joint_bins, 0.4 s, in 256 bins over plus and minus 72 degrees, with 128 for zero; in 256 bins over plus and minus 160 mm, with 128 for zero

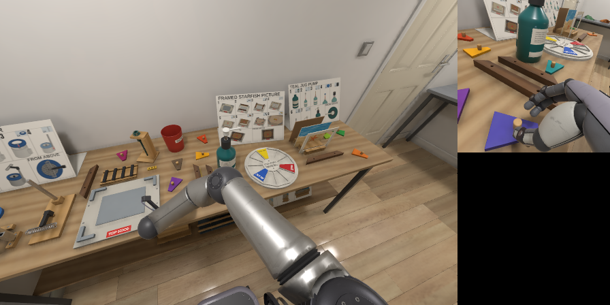R joints 87 -11 52 78 58 90 14, 512 73 59, 61 10 -78, 17 -99 0, 25, tips 13 20 104, 20 58 105, 5 58 105, -8 34 56. Torso joints 804. Base. Camera 129 -24 699, 67 -21 -71, -30 -95 0

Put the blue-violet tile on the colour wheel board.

121 126 124 118 125 123 126 82 128 128 128 128 128 128 128 128 128 128 128 128 128 128 128 128
